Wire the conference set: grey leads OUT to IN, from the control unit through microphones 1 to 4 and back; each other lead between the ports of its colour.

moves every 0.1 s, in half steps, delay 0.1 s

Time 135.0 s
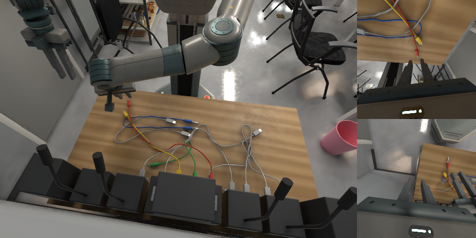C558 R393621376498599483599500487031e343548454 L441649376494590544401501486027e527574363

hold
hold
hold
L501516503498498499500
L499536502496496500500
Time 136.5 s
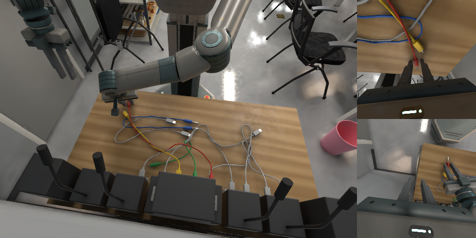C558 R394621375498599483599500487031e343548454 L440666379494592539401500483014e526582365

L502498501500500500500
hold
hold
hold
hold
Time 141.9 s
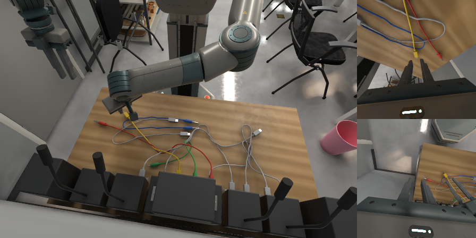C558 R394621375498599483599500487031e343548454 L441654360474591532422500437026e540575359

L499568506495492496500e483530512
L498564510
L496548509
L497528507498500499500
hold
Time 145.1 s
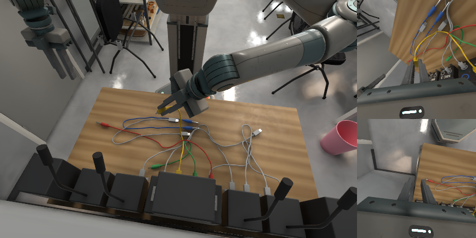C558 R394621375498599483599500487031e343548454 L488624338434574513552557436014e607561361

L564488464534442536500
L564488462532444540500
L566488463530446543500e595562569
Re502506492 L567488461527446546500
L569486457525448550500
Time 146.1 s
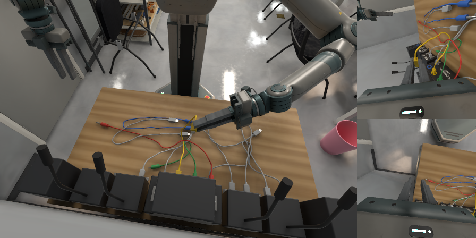C558 R394621376498599483599500487031e343549454 L515621316406518472520598497014e640595393

L536518400507490545500e421644527
L526524388503496535500e393626498
L517524389500498522500e383594476
L505520405e395558464
L496514429501498503500e417530465
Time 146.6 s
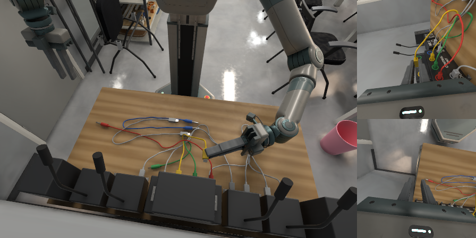C558 R394621375498599483599500487031e343549454 L520627294405499470499600499014e620619393

L494506462
hold
hold
hold
hold
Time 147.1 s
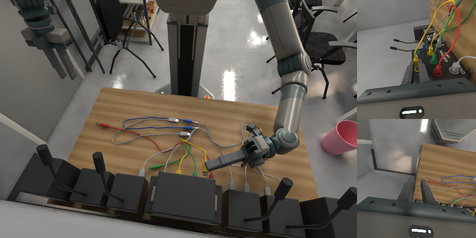C558 R394621375498599483599500487031e343549454 L519627290405500469500600500014e615620391

hold
hold
L500498500
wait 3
L501498503
hold
L502500501
L502500496
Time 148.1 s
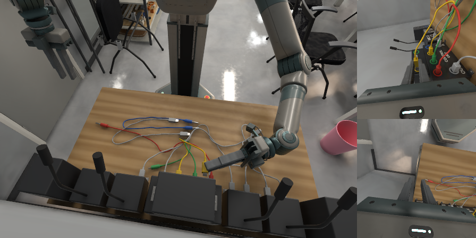C558 R394621375498599483599500487031e343549454 L519627290405500469500600500014e614620390

L502498492
L501498489
L499498488
L499498488
L500496487
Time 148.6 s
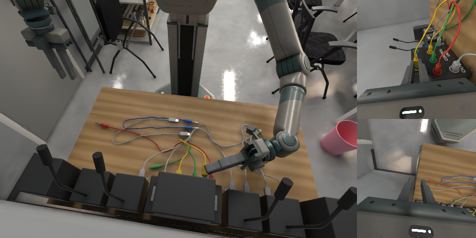C558 R394621375498599483599500487031e343549454 L518628288405500469500600500014e612620388

L500498487
L501498483
L499498479
L498498477
L499498475
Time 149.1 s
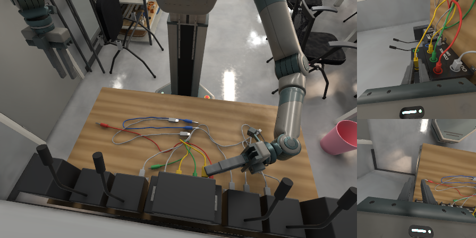C558 R394620376498598483599500487031e343549454 L518628287404500471500600500014e610619386

L498498471
L498498466
L499502502500500500500
hold
hold
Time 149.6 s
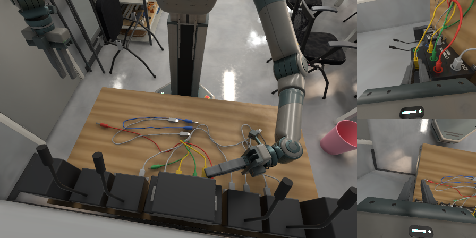C558 R394621375498599483599500487031e343549454 L518627286404499472500600500014e608618385

L499502506
hold
hold
L499500506
L500502509
L499502511
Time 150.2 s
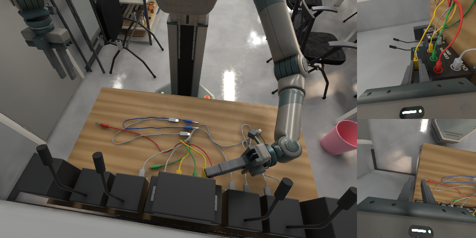C558 R394621375498599483599500487031e343549454 L518627286404499472499600500014e609619386

hold
hold
L501496503500500500500
hold
hold
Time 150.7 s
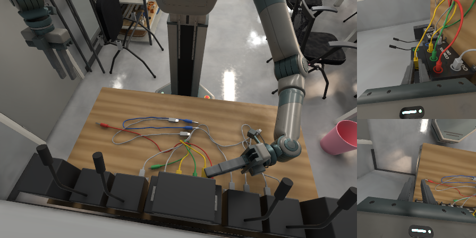C558 R394621375498599483599500487031e343549454 L518627286404499471499600500014e609619386

hold
L501498503
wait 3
L501498503500500500511
hold
hold
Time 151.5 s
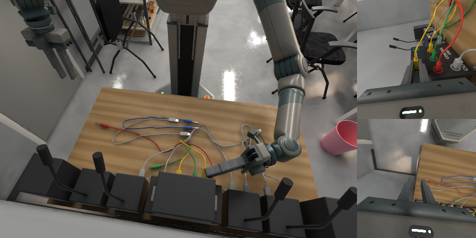C558 R394621375498599483599500487031e343549454 L518627286404499471499600500025e609619386

L515498510
L537500520501498498500
L562490538501496489500
L574472555498498477500
L561450567493500459500
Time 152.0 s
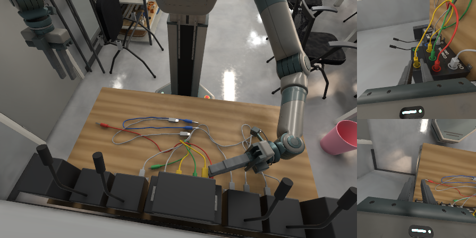C558 R394621375498599483599500487031e343549454 L524627289405503469503600500025e620617391

L536440570490502442500
L501442563490502433500
L479452554491502430500e562334458
L462466544491506430497e517350440
L451476534489512429500e476376424
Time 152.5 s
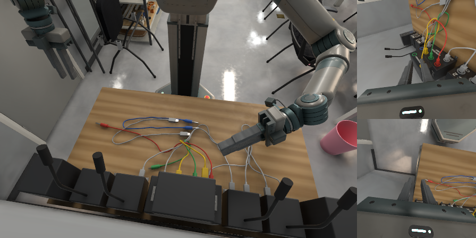C558 R394621375498599483599500487031e343548454 L527616303416545469549587493022e639587388

L445486527487520430500e443404415
L443490522486526431500e418420411
L445492518483532432500e408426414
L444492520482534434500
L442492519479538437500
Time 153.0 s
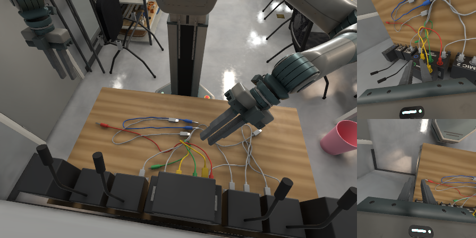C558 R394621375498599483599500487031e343548454 L515614308443578475582550472022e624569371

L441494521475540440500
L439498517474544443500
L438506515472546447500
L436514509470550451500
L437526503469554459500e401472466
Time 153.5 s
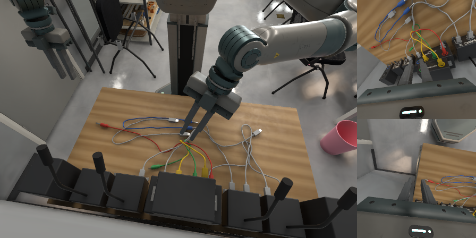C558 R394621375498599483599500487031e343548454 L501614311471591472579507439022e601558359

L433538497473560467500
L427550490483568481500
L424564488493572492500
L425584485499572497500
L439602489502562501500
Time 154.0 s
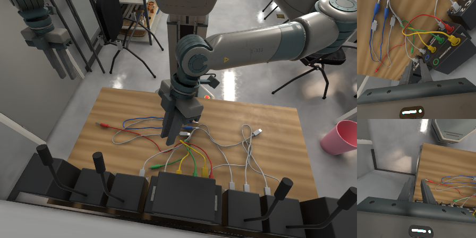C558 R394621375498599483599500487031e343549454 L487624309472592473545487411022e585561355

L462618491500542500500
L485620495499524502500e473570505
L496606498
L503578499
L504544502
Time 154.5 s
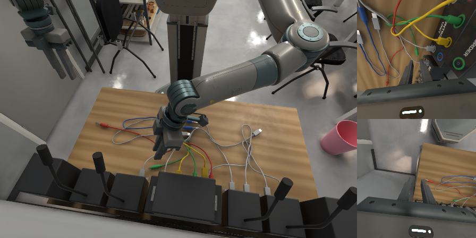C558 R394621375498599483599500487031e343549454 L480648307466592481521488403022e579574356

hold
L502500501
hold
hold
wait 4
L499512493
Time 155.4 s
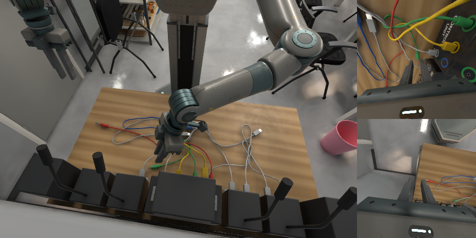C558 R394621375498599483599500487031e343549454 L480652307466592481521488403022e579576356

L495530482500498500500
L492550481
L487558485
L488558492
L487550494
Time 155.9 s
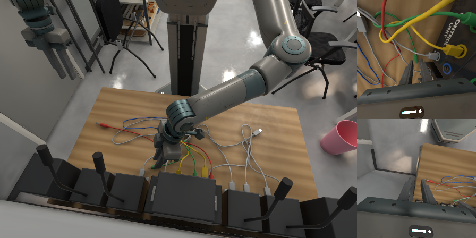C558 R393621375498599483599500487031e343549454 L477663303466592481522488403022e573582357

L495534497
hold
hold
L504498502499500502478
hold
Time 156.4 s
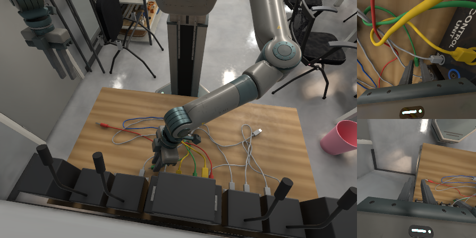C558 R394621375498599483599500487031e343549454 L477666303466592481522488403014e571585357

hold
hold
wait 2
L503474504
L506448507500498500500
L507412514500490500500e519448489
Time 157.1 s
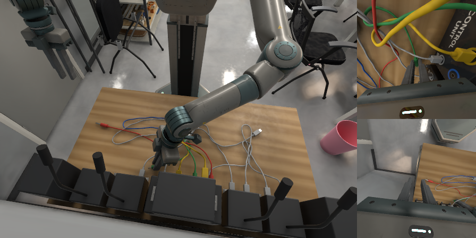C558 R394621375498599483599500487031e343549454 L477663303466592481522488403014e573583357

L509392528502478501500e526436488
L507392550503460504500e529436490
L503404572506444505500
L512414572506434507500
L523414559506428507500
